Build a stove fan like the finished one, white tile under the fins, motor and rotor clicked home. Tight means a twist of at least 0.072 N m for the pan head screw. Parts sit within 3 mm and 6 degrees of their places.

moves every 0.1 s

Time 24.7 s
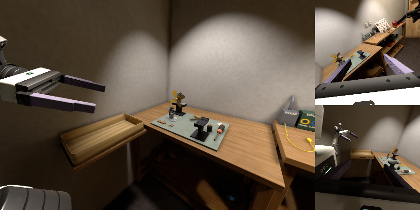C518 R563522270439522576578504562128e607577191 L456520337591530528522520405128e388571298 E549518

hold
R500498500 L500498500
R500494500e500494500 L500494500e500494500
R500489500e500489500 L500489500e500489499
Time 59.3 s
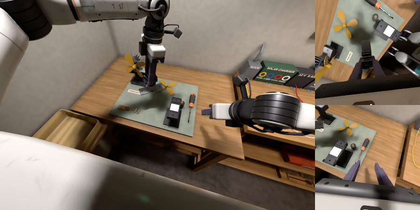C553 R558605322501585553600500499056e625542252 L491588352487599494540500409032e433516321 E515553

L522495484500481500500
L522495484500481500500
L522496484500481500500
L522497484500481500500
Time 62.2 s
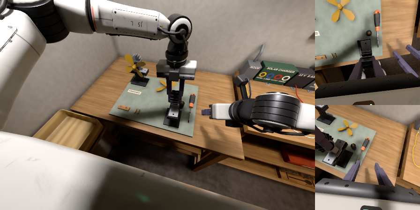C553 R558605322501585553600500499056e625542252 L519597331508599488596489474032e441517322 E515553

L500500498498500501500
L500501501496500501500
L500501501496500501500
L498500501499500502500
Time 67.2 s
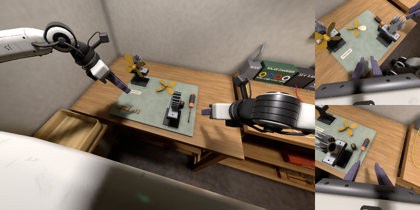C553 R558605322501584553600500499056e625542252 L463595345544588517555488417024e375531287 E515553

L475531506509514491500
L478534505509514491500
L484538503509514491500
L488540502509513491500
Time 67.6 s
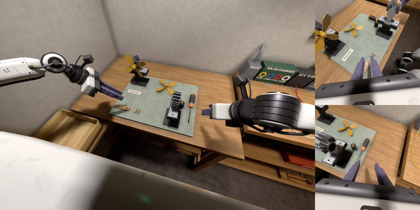C553 R558605322501584553600500499056e625542252 L454610347560578517535493407024e370536278 E515553

L492539502508511493500
L495534502507508495500
L498523500504505497500
L499512500502503499500
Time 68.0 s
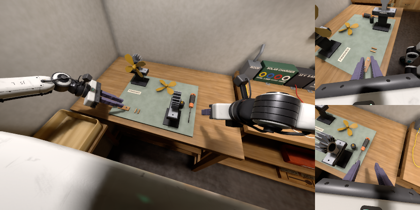C553 R558605322501585553600500499056e625542252 L451623347568571516523499403024e371540281 E515553

L500504500
hold
L501500500500500500500
hold
L500500500
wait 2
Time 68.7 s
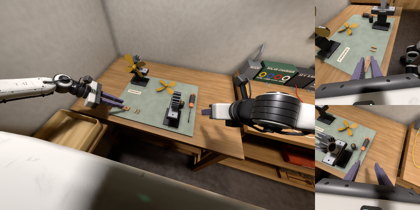C553 R558605322501584553600500499056e625542252 L451625348569571515522500402024e371540281 E515553

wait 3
L503503500
L506507500
L509511501
L510512502
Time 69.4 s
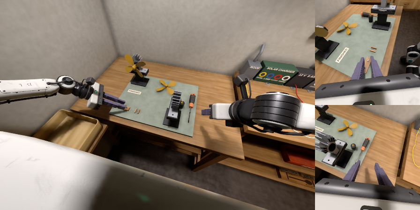C553 R558605322501584553600500499056e625542252 L453627348569571515522500402024e373541283 E515553

L508510501
L504507501
L502505500
Le502498504
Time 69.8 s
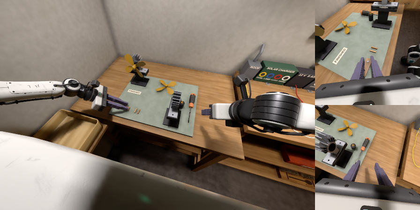C553 R558605322501584553600500499056e625542252 L456631348569571515522500402024e374542286 E515553

hold
hold
hold
L500500500500500500476
hold
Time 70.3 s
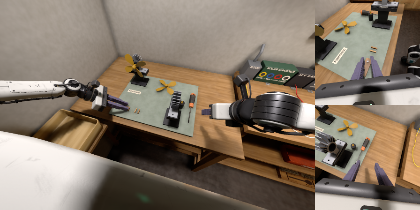C553 R558605322501584553600500499056e625542252 L456631348569571515522500402024e374541287 E515553

hold
hold
hold
hold
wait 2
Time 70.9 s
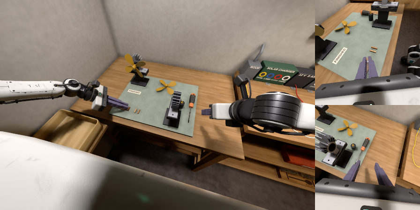C553 R558605322501584553600500499056e625542252 L456631348569571515522500402007e374541287 E515553

L500494500
L500486498
L502475493
L504465487
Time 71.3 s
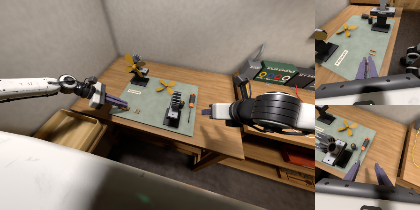C553 R558605322501585553600500499056e625542252 L457623346569571516522500402007e373539283 E515553

L511460482
L518460478500500499500
L527464475500499499500
L533469474
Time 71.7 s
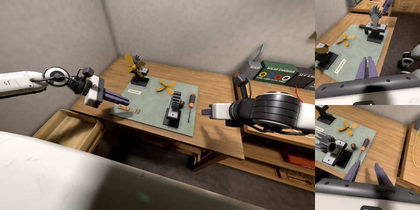C553 R558605322501585553600500499056e625542252 L464608338569571517523501403007e368537275 E515553

L538475475
L542480476
L545484477499499500500
L547487478e517493532
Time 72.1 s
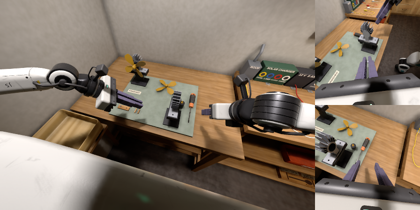C553 R558605322501584553600500499056e625542252 L484599326568571517524501403007e371536281 E515553

L549491480e524490540
L549496483e531493544
L549502489e539497546
L547506494499499499500e540503542
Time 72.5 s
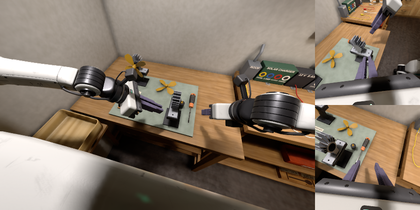C553 R558605322501584553600500499056e625542252 L506598320568571517524500403007e384533300 E515553

L536509499e533508530
L523512503500499499500e523510519
L512510504
L504506503
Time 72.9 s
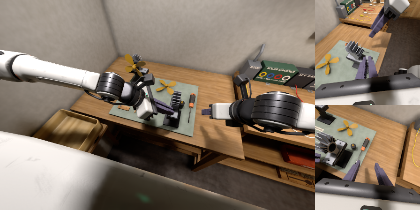C553 R558604322501584553600500499056e625542252 L515602321569570517525500403007e396536309 E515553

L500503501
hold
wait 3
L503501501
L506502502
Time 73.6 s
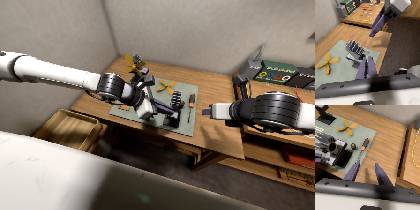C553 R558604322501584553600500499056e625542252 L515602321569570518525500403007e396536310 E515553

L508503503500499501500
L509504504
L506504503
L503504501
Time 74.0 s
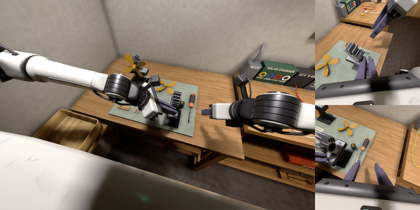C553 R558605322501585553600500499056e625542252 L519604322568571518526500403007e400538312 E515553

L500503500
hold
hold
L500500500
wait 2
L500501501
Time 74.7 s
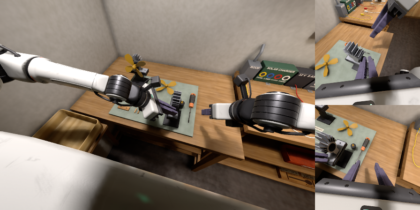C553 R558604322501584553600500499056e625542252 L519605322568571518526500403007e400538312 E515553

L500503501
L500504500
L500505500
L501505500
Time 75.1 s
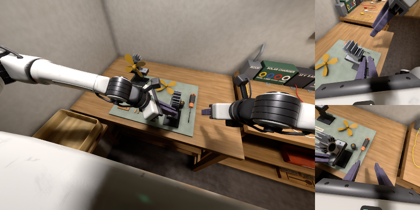C553 R558605322501584553600500499056e625542252 L519606323568571518526500403007e400539312 E515553

L500505500
L500503500
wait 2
L500501500500500500510
hold
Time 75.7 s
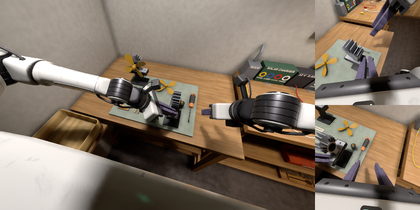C553 R558605322501584553600500499056e625542252 L519608323568571518526500403007e400540312 E515553

hold
hold
hold
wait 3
L497496500
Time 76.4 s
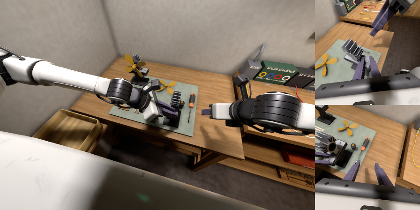C553 R558605322501584553600500499056e625542252 L519608322568571518526500403017e400540312 E515553

L493491500
L483490504e483487490
L471493508e473486482
Re500500500 L461497513500499500500e467488474
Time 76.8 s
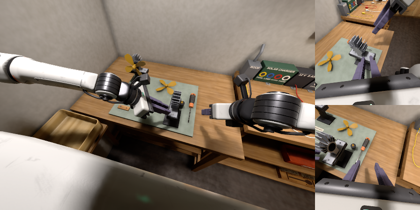C553 R558605322501584554600500499056e625542252 L509604325568571518526500403017e393536308 E515553

Re500500500 L456501516e465491469
L453504518500499500500e467495466
L452506519
L451508519
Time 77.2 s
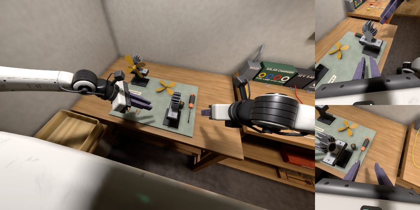C553 R558606322501584554600500499056e625543252 L488607333568571519527500404017e379535293 E515553

L451508519500499500500
L451508519
L452509519
L453511518
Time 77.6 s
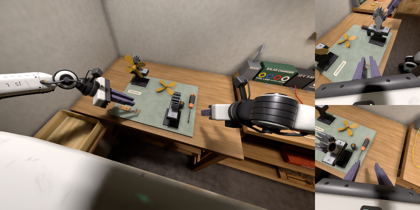C553 R558606322501584553600500499056e625543252 L467611341568571520528499404017e371537280 E515553

L453513518501499501500
L454517518
L457521517
L467525513500500500500
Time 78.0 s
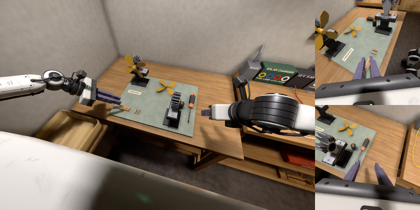C553 R558606322501584554600500499056e625543252 L448619348568570521530500404017e368538275 E515553

L478526509
L487520505
L494512502500499501500
hold
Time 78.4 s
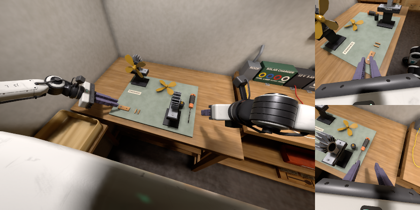C553 R558606322501584553600500499056e625543252 L443626350568571521530500405017e370539278 E515553

L500502500
hold
hold
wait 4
L503503500500500500506
